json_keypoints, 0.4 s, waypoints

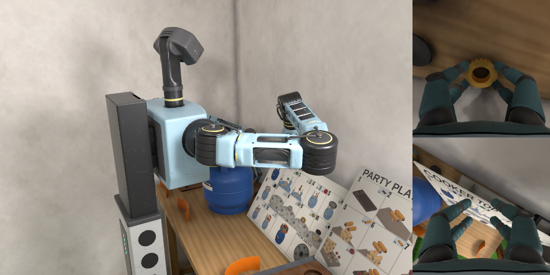R 461 -117 992, 25 11 -96, 42 -91 0, 32, tips 19 -24 131, 19 24 131, -19 24 131, -19 -24 131. L 513 288 732, 0 0 -100, -14 99 0, 39, tips 19 28 131, 19 -27 131, -19 -29 131, -19 26 131. Base. Camera -309 -1053 1466, 39 87 -31, 90 -42 -5
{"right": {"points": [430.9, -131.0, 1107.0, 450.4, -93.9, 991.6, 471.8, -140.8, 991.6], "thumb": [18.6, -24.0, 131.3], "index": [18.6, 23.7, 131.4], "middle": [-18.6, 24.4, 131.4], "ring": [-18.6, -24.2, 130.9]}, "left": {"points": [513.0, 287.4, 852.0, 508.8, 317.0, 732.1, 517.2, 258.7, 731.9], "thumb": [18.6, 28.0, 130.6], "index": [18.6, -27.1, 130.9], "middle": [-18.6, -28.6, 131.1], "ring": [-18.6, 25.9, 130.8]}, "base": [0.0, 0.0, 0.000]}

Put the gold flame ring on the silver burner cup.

{"right": {"points": [430.9, -131.3, 1107.0, 450.4, -94.3, 991.6, 471.7, -140.9, 991.6], "thumb": [19.1, -23.4, 131.5], "index": [18.6, 23.5, 131.4], "middle": [-18.6, 24.3, 131.5], "ring": [-18.6, -24.4, 130.6]}, "left": {"points": [512.9, 286.0, 1017.4, 509.7, 308.4, 897.5, 516.1, 264.4, 897.4], "thumb": [18.3, 17.6, 127.9], "index": [18.6, -10.9, 126.3], "middle": [-18.6, -10.7, 126.4], "ring": [-18.6, 9.8, 125.6]}, "base": [-0.1, 0.0, 0.000]}
